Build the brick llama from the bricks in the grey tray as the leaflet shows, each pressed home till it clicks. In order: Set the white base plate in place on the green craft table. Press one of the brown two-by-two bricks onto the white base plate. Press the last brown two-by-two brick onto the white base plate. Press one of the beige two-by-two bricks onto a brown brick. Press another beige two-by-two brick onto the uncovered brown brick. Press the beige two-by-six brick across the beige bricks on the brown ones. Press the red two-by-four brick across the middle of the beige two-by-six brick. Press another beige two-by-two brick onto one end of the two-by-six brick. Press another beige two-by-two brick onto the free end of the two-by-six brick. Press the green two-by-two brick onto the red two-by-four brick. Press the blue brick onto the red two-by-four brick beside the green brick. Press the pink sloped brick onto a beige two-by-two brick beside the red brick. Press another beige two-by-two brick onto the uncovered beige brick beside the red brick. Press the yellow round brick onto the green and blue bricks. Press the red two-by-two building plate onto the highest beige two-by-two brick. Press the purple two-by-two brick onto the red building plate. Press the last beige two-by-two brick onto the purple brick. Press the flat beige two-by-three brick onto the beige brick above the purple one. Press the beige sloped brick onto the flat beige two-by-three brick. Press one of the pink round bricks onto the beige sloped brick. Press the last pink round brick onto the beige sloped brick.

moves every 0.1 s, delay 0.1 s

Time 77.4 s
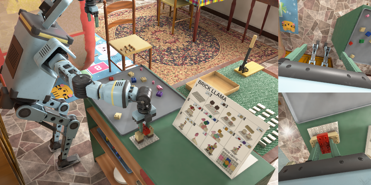C539 R509747474501600498584500555030e435694496 L424688668500600500554500416110e368652718

R501508501
R501502500501499501513
R501500500
hold
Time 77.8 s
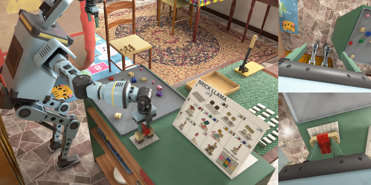C539 R509748474500600499583500555043e435694496 L424688667500600500554500416110e368653718

hold
R499497501
R500489500
R500480503500502500500
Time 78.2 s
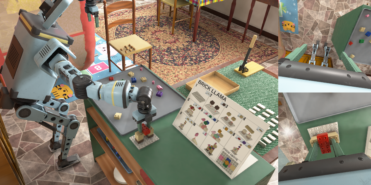C539 R509746474500600499583500555043e435694496 L424688668500600500554500416110e368652718

R498479517501508501500
R495484531501515502500
R494493539502518502500e489490494
R494501542503519501500
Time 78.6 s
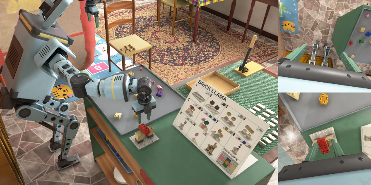C539 R508739483499600501591501542043e433692495 L424688668500600500554500416110e368652718

R494505543503519501500
R494507544503519501500
R495507544503519501500
R495507543504520500500
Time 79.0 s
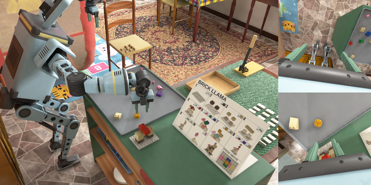C539 R506741502499600505599500514043e430688493 L424688668500600500554500416110e368652718

R495507543504520500500
R494507542503519500500
R495508543503519500500
R495507543503519500500
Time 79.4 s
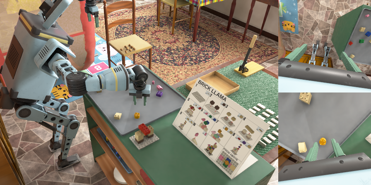C539 R504744521502600509599500485043e429687493 L424688668500600500554500416110e368652718

R496507543503519499500
R496507542503519499500
R496507543503519499500
R496507542503519499500
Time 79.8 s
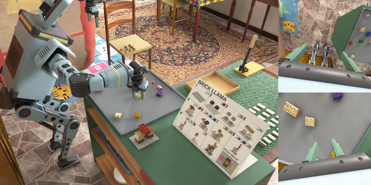C539 R502747540506599512590500457043e432690494 L424688668500600500554500416110e368652718

R496509540503519498500
R496510538502518498500
R497512528502514499500
R498513517502509499500
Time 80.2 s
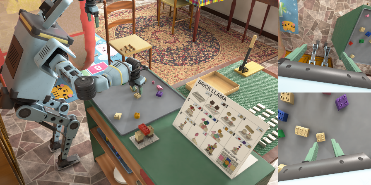C539 R500751558512598513576500435043e437697497 L424688668500600500554500416110e368652718

R499508508501504500500
R500502502
hold
hold
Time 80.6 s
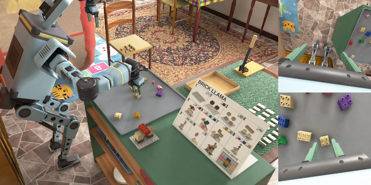C539 R500754561513598514572500430043e438700499 L424688668500600500554500416110e368652718

R500507500
R500514500
R500516500
R500514500
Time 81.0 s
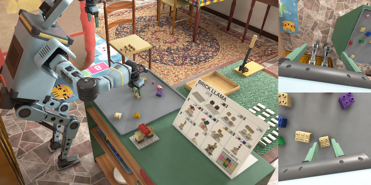C539 R500758561513598514572500430043e438700499 L424688668500600500554500416110e368652718

R500510500
R500505500
R500502500
R500501500
